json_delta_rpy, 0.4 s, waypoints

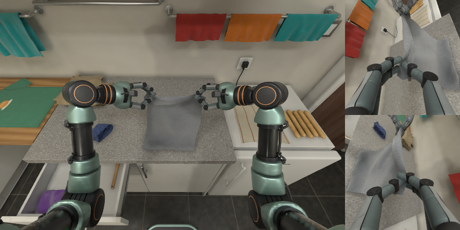R 552 -100 432, 51 68 -53, 72 0 70, 0, tips 0 -3 143, 12 -4 143, -12 10 146. L 554 85 434, 50 -69 -52, -71 1 -70, 0, tips 0 8 147, 12 -8 147, -12 -11 147. Base. Head 0 50. Camera 131 0 837, 64 0 -77, 0 -100 0

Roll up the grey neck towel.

{"right": {"position": {"x": 32.0, "y": -0.4, "z": -28.8}, "rotation": {"roll": -2.6, "pitch": -0.8, "yaw": -2.8}, "thumb": {"thumb_x": 0.0, "thumb_y": 24.2, "thumb_z": -16.1}, "index": {"index_x": 0.0, "index_y": -14.4, "index_z": -9.9}, "middle": {"middle_x": 0.0, "middle_y": -22.8, "middle_z": -11.8}}, "left": {"position": {"x": 31.8, "y": -0.5, "z": -28.8}, "rotation": {"roll": 3.0, "pitch": -0.7, "yaw": 2.9}, "thumb": {"thumb_x": 0.0, "thumb_y": -33.8, "thumb_z": -22.4}, "index": {"index_x": 0.0, "index_y": 26.1, "index_z": -14.7}, "middle": {"middle_x": 0.0, "middle_y": 25.2, "middle_z": -13.1}}, "base": {"forward": -0.1, "left": 0.2, "turn_left": 0.0}}
